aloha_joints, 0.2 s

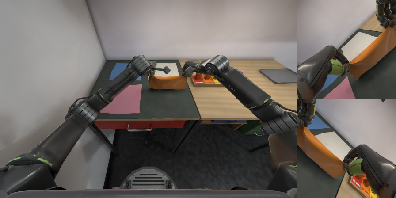R joints 60 46 -50 96 -134 60 -152, 624 -224 940, 29 6 -96, 93 23 29, 0, tips 15 42 122, 21 57 124, 4 58 125, -13 54 122, -28 55 109. L joints 62 9 -53 86 20 -76 41, 623 -27 938, 27 -7 -96, -93 24 -28, 0, tips 17 -46 121, 16 -60 126, 4 -54 124, -12 -51 122, -27 -53 110. Torso joints 357. Base. Head 0 49. Camera 101 -2 1323, 66 0 -75, 0 -100 0
[1.084, 0.148, -0.921, 1.494, 0.355, -1.324, 0.719, 0.00, 0.017, -0.046, 0.121, 0.016, -0.060, 0.126, 0.004, -0.054, 0.124, -0.012, -0.051, 0.122, -0.027, -0.053, 0.110, 1.047, 0.807, -0.870, 1.683, -2.334, 1.046, -2.649, 0.00, 0.015, 0.042, 0.122, 0.021, 0.057, 0.124, 0.004, 0.058, 0.125, -0.013, 0.054, 0.122, -0.028, 0.055, 0.109, 0.357, 0.000, 0.000, 0.000, -0.001, 0.850]

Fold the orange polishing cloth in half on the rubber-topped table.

[1.039, 0.169, -0.936, 1.562, 0.318, -1.337, 0.749, 0.00, 0.019, -0.069, 0.109, 0.019, -0.038, 0.117, 0.004, -0.049, 0.121, -0.012, -0.051, 0.122, -0.027, -0.053, 0.110, 0.998, 0.841, -0.870, 1.745, -2.363, 1.028, -2.607, 0.00, 0.016, 0.050, 0.119, 0.021, 0.051, 0.123, 0.005, 0.056, 0.124, -0.013, 0.054, 0.122, -0.028, 0.055, 0.109, 0.357, 0.000, 0.000, 0.000, -0.002, 0.850]
